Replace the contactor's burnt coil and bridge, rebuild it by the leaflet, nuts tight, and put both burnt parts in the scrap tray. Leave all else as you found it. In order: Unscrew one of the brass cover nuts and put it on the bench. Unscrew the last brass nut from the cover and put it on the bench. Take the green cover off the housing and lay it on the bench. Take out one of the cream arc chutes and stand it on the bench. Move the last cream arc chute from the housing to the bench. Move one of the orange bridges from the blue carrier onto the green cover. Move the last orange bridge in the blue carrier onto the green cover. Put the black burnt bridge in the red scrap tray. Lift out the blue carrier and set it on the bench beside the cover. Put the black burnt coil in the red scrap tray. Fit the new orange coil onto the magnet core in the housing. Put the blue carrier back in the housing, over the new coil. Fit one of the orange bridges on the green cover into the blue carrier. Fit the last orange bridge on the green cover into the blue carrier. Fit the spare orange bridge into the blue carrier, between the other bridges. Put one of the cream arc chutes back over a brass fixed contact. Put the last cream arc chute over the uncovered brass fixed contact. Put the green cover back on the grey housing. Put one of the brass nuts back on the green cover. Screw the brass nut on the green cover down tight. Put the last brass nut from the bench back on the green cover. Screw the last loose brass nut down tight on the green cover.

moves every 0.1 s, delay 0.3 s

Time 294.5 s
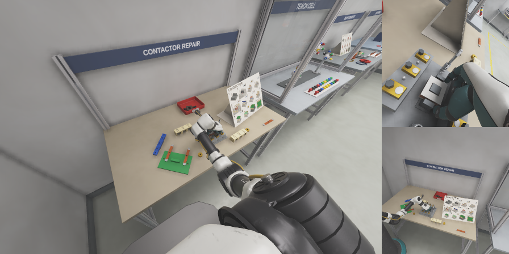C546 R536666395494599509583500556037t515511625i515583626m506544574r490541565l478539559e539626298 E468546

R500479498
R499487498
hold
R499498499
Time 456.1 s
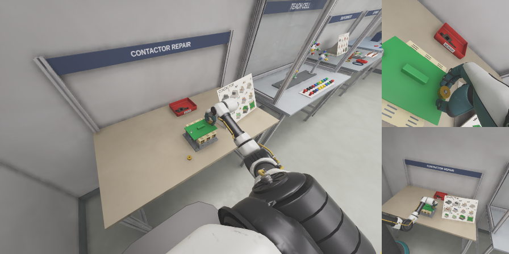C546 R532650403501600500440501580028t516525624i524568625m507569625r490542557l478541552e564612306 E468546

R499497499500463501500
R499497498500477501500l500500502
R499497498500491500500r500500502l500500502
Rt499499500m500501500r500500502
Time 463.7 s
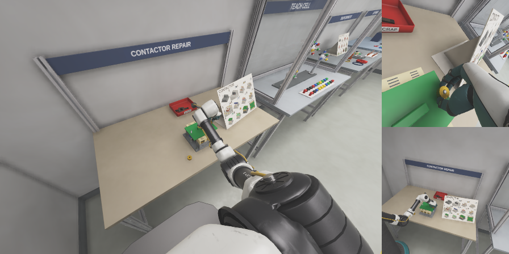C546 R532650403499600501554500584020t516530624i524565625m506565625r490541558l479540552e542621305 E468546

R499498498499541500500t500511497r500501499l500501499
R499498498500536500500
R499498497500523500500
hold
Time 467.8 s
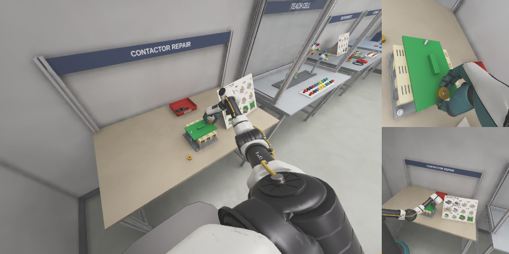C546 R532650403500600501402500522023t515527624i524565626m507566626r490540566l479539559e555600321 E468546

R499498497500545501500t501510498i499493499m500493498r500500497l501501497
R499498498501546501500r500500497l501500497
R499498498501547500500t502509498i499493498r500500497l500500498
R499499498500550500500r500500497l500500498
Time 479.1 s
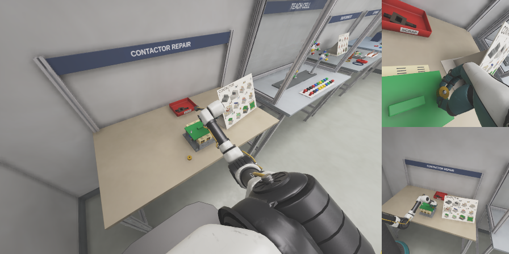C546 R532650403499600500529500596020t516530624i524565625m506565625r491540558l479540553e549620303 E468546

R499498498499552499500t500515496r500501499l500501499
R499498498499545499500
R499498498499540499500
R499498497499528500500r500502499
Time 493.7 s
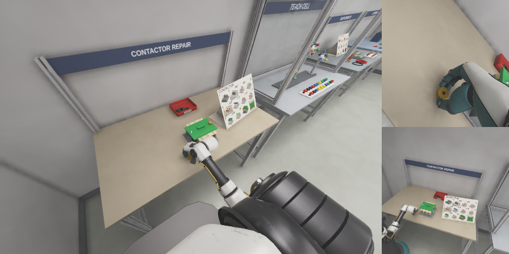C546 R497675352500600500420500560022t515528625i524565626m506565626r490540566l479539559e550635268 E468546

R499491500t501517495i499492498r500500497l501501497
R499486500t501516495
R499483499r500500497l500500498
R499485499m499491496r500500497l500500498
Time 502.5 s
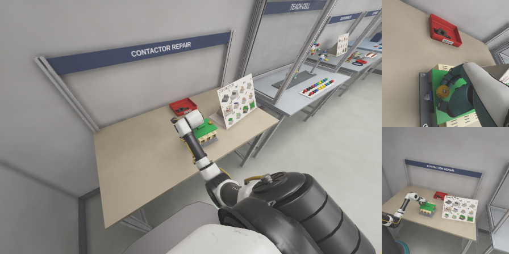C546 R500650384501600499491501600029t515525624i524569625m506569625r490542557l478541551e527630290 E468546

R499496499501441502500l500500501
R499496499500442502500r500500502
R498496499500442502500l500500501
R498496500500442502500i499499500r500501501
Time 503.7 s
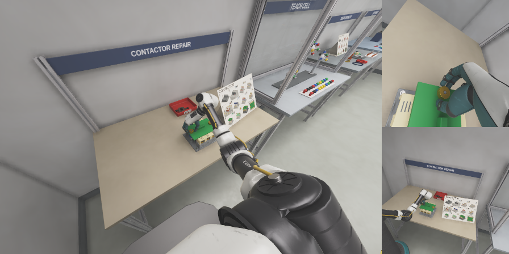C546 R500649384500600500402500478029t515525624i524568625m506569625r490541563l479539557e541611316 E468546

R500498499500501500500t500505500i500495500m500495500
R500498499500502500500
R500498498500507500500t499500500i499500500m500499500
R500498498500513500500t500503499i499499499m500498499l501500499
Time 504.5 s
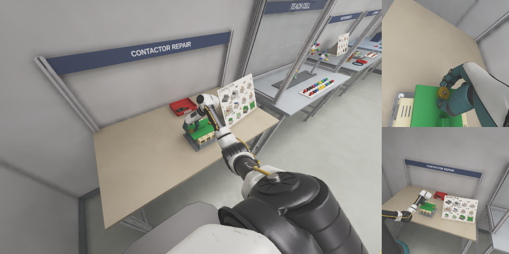C546 R500649384500600500400500491023t515528624i523566625m506567626r490541566l479539559e543612314 E468546

R499499498501558500500l500500498
R499498498500557500500r500500497l500500498
R499498499500558499500m499493498l500500498
R499499499500558499500r500500497l500501498
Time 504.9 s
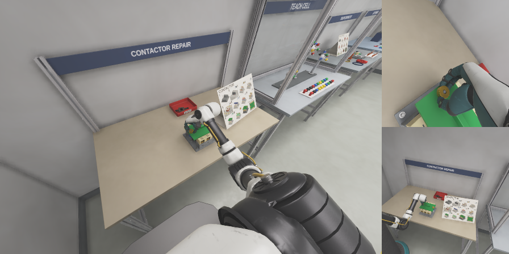C546 R500649384500600500419500559020t515531623i524566625m507566625r490541561l479539556e549621302 E468546

R499498499500558499500
R500498498500557499500
R500499499500558499500r499501498l500501498
R500499499500557499500
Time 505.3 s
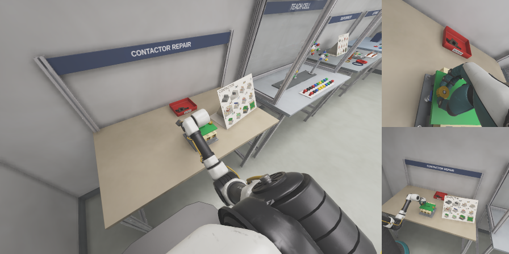C546 R500649384499600500485500599020t515530624i524565625m506565625r491540558l479540553e534629291 E468546

R499498499499558499500
R499498499499557499500m500495499r500502499
R500498499500543499500
R500498498501522499500
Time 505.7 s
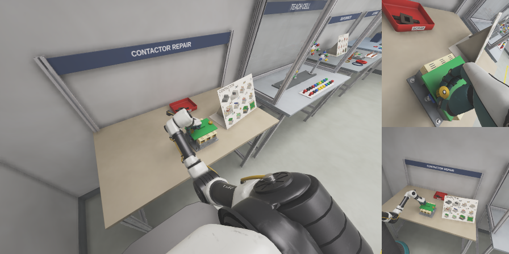C546 R500649384499600500561501580020t515530624i524565625m506565625r490541556l478541551e515627291 E468546

hold
R501498498500501500500
hold
hold
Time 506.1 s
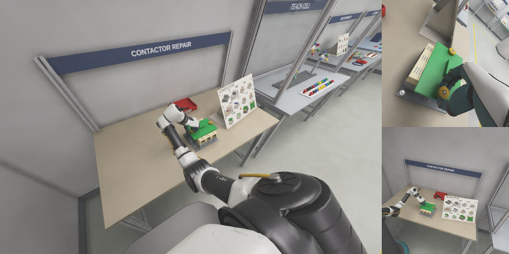C546 R500649383500600501591500542020t515529624i524565625m506565625r490543556l478541551e506619299 E468546

R500498498500498500500t500508498i499496499m500497499
R500499498500494500500t500502500i500499500m500499500
R500499498500475500500t500499500i500501500m500501500
R500499498500454501500t500497500i500503500m500503500
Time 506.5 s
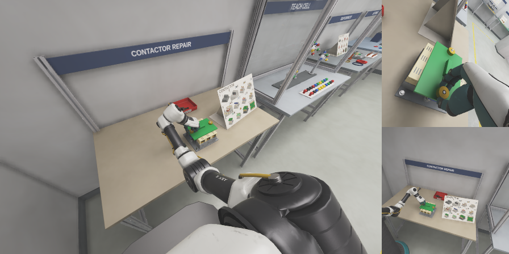C546 R500649384500600500591500541020t515529624i524565625m506564625r490543556l478541551e506619300 E468546

R501499498500442500500
R501498498501440500500
R500498499501440500500
R499497499501440501500
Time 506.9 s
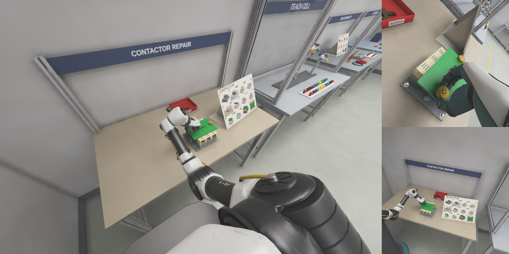C546 R500649383500600500567501575025t516527624i524568625m506567625r490543556l478541551e510624295 E469546

R499497499500440501500
R499497499500441501500
R500498499500442501500
R500498499500442501500
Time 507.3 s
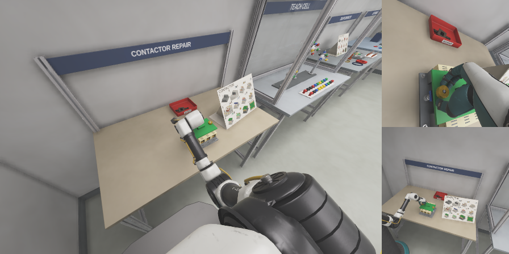C546 R500649384500600500491500600027t516526624i524569625m506567625r490543556l478541551e527630290 E468546

R499497499500443501500
R499497499500442501500
R499497500499443501500
R500497500499443501500i500498500
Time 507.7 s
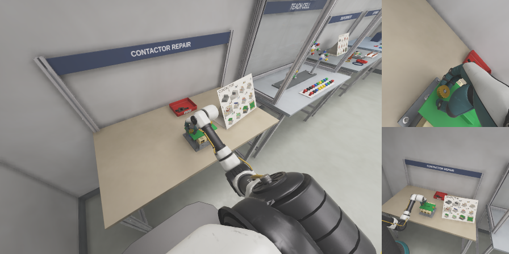C546 R500650383501600500422501562028t516526624i524569625m506568626r490543556l478541551e546625298 E468546

R499496499499456502500
R499496498500477501500i500499500
R500497498
Rm500501500r500499501l500499501
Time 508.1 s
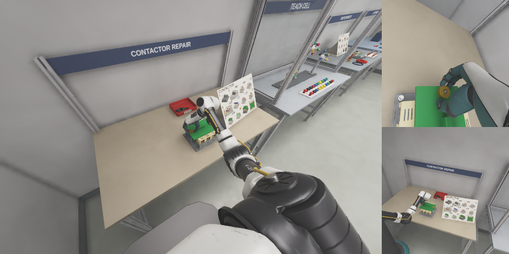C546 R500649384501600500401501490027t516526624i524568625m506568626r490543556l478541551e545614312 E468546

hold
Rt499504501i500496501m501495500r500498510l501498509
R499499500500501500500t499504500i500496500
R499499499500504500500t500501500i500499500m500499499
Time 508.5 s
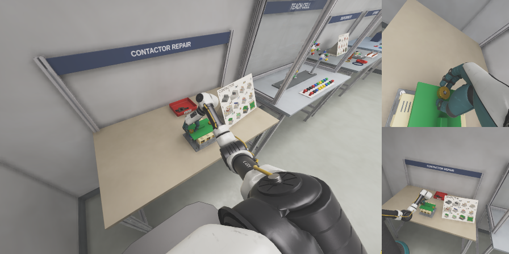C546 R500649383500600500402500478027t516526624i524567625m506568626r490542556l478541551e541611316 E468546

R500499499500510500500t500503499i499499499m500498498l500500501
R501498499500519500500t501509498i499497499m500496498r500500498l500500498
R501499498500535500500t501512496i499494498m500494498r500500497
R500499498500548500500t501511497r500500497l501500497
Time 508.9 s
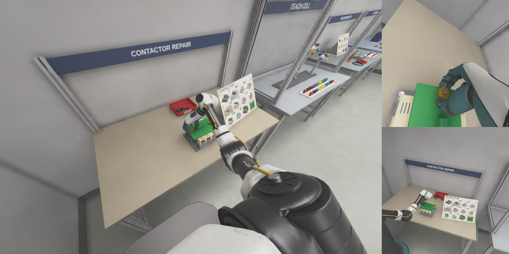C546 R500649384500600500402500482024t515527624i524565626m506567625r490541566l479539560e542611316 E468546

R500498497500555500500i499493498m499492498r500500497
R499498498500557500500r500500497l501501497
R499498498501557500500r500500497
R499498498501558499500t502510498r500500497l500500498
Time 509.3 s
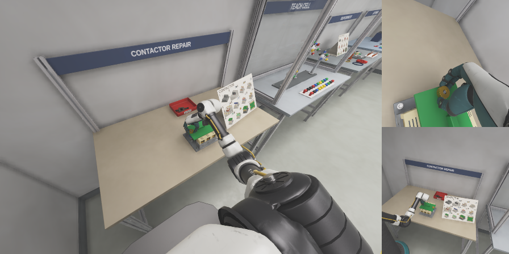C546 R500649384500600499406500533021t515530624i524565625m507567625r490540563l479539557e549617307 E468546

R499498498500558499500l500500498
R499498499500558499500r500501497l500500498
R500499499500558499500
R500499498500557499500
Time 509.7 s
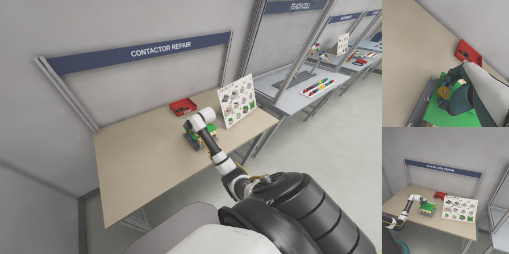C546 R500649383499600500457500590020t515530624i524565625m506566625r490540559l479540554e542627294 E468546

R499499498499558499500m500495498r499501499l500501499
R499499499499558499500
R499499499500558499500
R500498499500553499500
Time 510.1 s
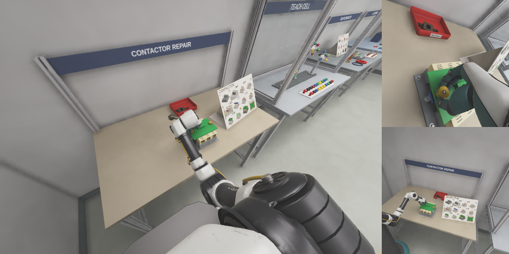C546 R500649384499600500534500594020t515530624i524565625m506565625r490541557l479540552e522629290 E468546

R500498498500533499500r500501499l500501499
R500498498500513499500
hold
hold
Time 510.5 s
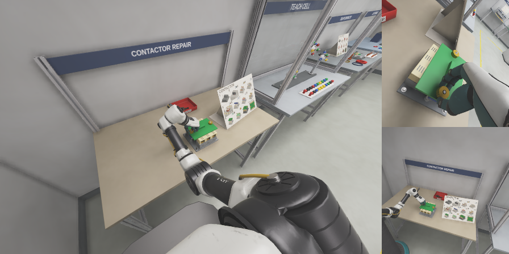C546 R500649384499600500589500545020t515529624i524565625m506565625r490542556l478541551e507621298 E468546

R500498498500498500500t501508498i499496499m500497499
R500499498500493500500t500502500i500499500m500499500
R500499498500475501500t500499500i500501500m500501500
R501499498500454501500t499497500i500503500m500504500
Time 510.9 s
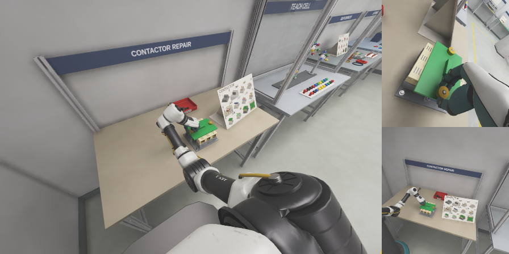C546 R500649383500600500591500541020t515529624i524565625m506565625r490543556l478542551e505619300 E468546

R501499498500442500500t499497500i500503500
R500498499501440500500m500502500
R500498499501439500500
R500497499501439501500t500499500r500499502l500499501
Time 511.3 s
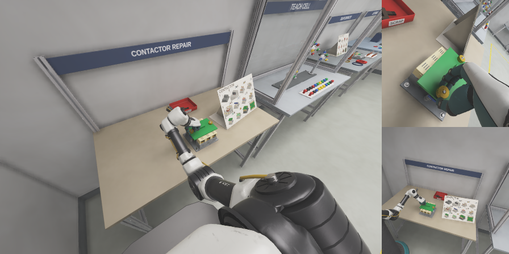C546 R500650383500600499567501574026t515527624i525568625m506567625r490543556l478542551e510624295 E469546

R500497499501441501500i499500500
R499497499501442501500l500499501
R499498499500442501500r500500502l501500501
R499497499500443501500i500499500l501500501
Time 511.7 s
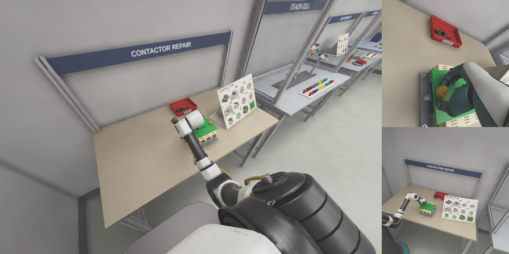C546 R500650384500600500490500599028t515525625i525569625m506569625r490542557l478541551e527630290 E468546

R499497500500443501500r500500502l501500502
R499497500500443501500r500500502
R499497500499442501500
R499497500499442501500r500499501l500499501
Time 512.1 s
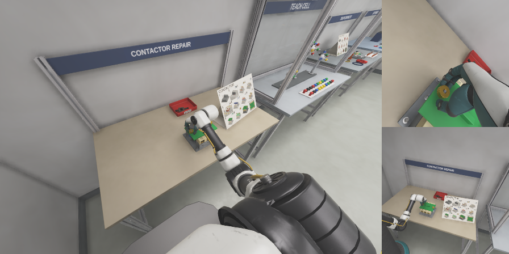C546 R500650383501600500422501563029t515525625i524569625m506569625r490542559l478541553e546625298 E468546

R499496499499456501500r500499501l500500502
R499496498500478501500l500500502
R500497498500494501500r500500502l500500502
Ri500501500r500500502l501499503
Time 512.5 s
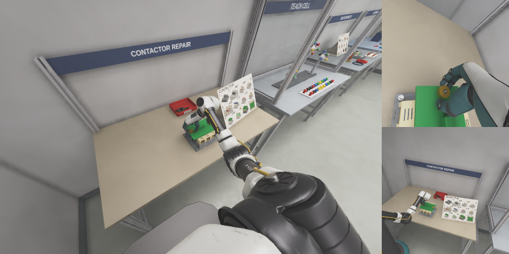C546 R500650384500600500401500489028t515525625i524568625m506569625r490541561l478540554e544614312 E468546

R500498499500500500500r500499503
Rr500500502l501499502
Rr500500502
Rl500500501
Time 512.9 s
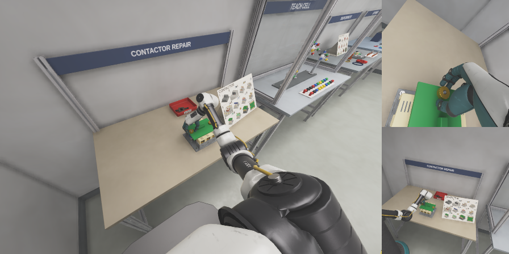C546 R500649384499600500402499479029t515525625i524569625m506569625r490541563l479539558e541611316 E468546

Rt500502500i500499500m500499500r500500501
R500498498500501500500t500505500i500495500m500495500r500500501
R500498498500502500500
R500498498500507500500t500502500i500499500m500499500
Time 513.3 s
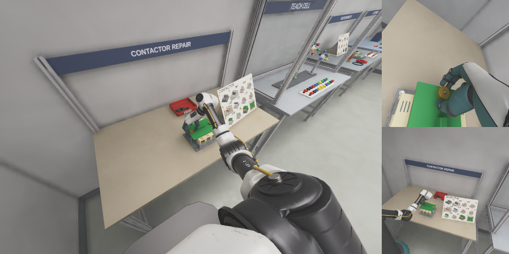C546 R500649384500600500402500478029t515525625i524569625m506569625r490540565l479539559e541611316 E468546

R500498498500513500500t501506498i499499499m500498498r500500499l500500499
R500499498500526500500t501511497i499496499m500496498r500500497l501500497
R500499498500542499500t501512496i499495498m500494497
R500499498500553500500t501512497i499494499m500493498r500500497l501501497
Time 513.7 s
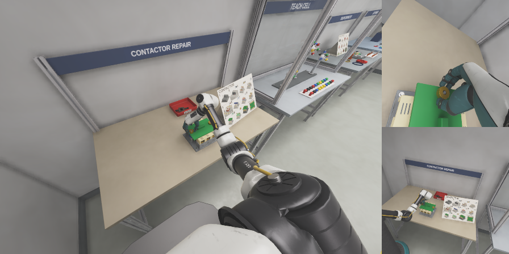C546 R500649384500600500401500485024t515528625i524566626m506567626r490540566l479539559e542612315 E468546

R499498498501556500500r500500497l501500497
R499498498501557500500l500500498
R499499498500558500500t502510497r500500497l500500498
R499499499500558500500
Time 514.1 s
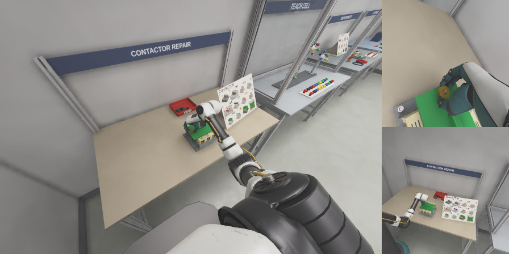C546 R500649384500600500409500542021t514531624i524566625m506567625r490540562l479540556e549619305 E468546

R499499499500557499500r500501497l500501498
R499499499500558499500
R499499499499558499500
R500499499499558499500i499494498r499501499l500501499
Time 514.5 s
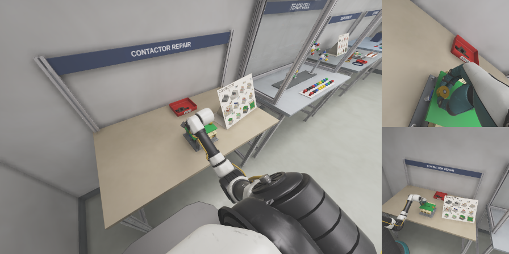C546 R500649384499600500466500594021t515530624i524566626m506566625r490540559l479540554e540628293 E468546

R500499499499558499500
R500499499500558499500
R499498499500558499500r500501499l500501499
R500498499500543499500
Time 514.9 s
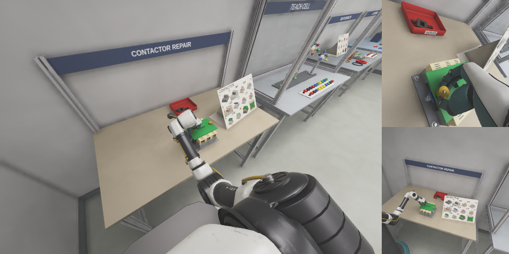C546 R500649384499600500543501590020t516530624i524565625m506565625r490541557l478541552e519628290 E468546

R500498498500522499500
hold
hold
Rm500496498r500501500
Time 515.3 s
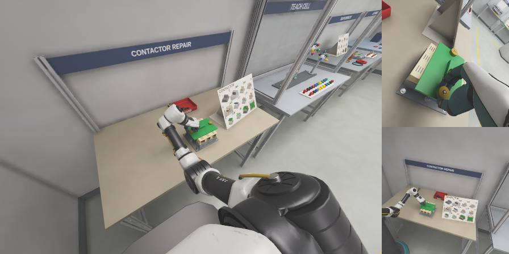C546 R500650384500600500590500543020t515529624i524565625m506565625r490542556l478542551e506620299 E468546

R500498498500499500500t500505499i500498500m500498500
R500498499500494500500t499500500i500501500m500501500r500499500
R500499499500475500500t500498500i500502500m500502500r500499500
R501499498500454501500t500497500i500502500m500503500
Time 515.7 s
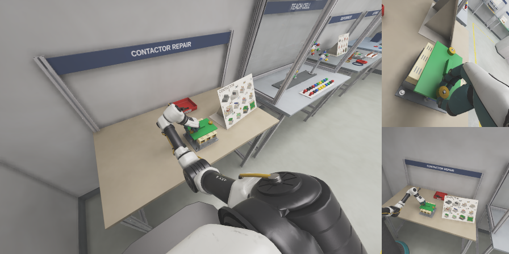C546 R500649383500600500591500541020t516529624i524565625m506565625r490543556l478542551e506619299 E468546

R501499497500442500500
R501498498500439500500t500499500i500501500m500501500
R500498499501440500500
R499498499501440501500
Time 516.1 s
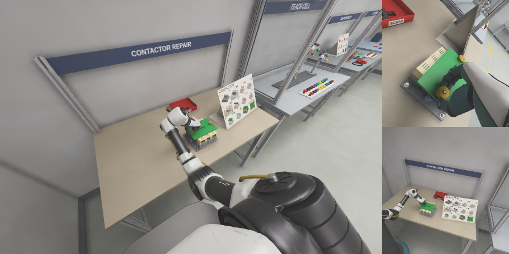C546 R500650383500600500567501575026t516526624i524568625m506568625r490542556l478542551e510624295 E469546

R499498499501440501500
R499498499500442501500
R499498499500442501500
R499498499500443501500
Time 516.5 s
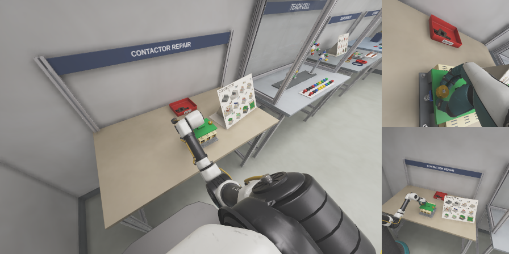C546 R500650384501600500490500600027t516526624i524569625m506568625r490542556l478542551e527630290 E468546

R500498499500442501500
R500498499499443501500
R499497500499443501500
R499497500499443501500
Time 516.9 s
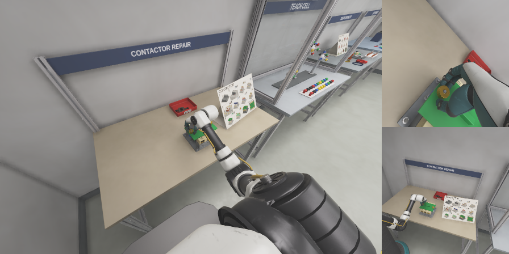C546 R500650384501600501422501563027t516526624i524569625m506568625r490542556l478542551e546625298 E468546

R499497499500456501500i500499500
R498497498500477501500
Rr500499502l500499502
Rt500499500i500501500r500499504l500499503
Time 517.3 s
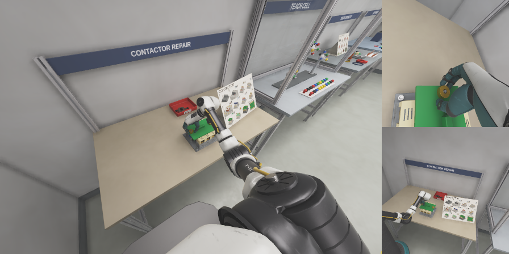C546 R500650384500600500401500489027t516526624i524568625m506568625r490542556l478542551e545614312 E468546

Rm500501500l501498506
R500498499500501500500t499504500i500496500m500495500r500499508l501498507
R500498499500502500500
R500498499500504500500
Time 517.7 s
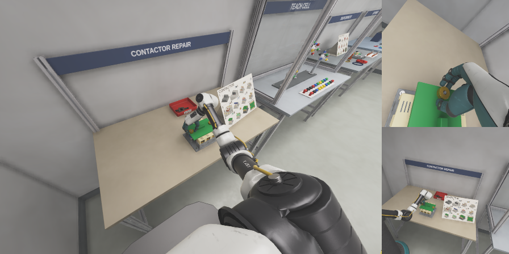C546 R500649384500600500402500478028t516525624i524568625m506568625r490541559l478541553e541611316 E468546

R500499499500510500500t500502499i499500499m500499499r500500501
R500499499500518500500t501507498i499498499m500497498r500501498l500500498
R501499498500534500500t502512497i499496499m500495498r500500497l501500497
R500498498500548499500t501507499i499497500m500497499r500500497
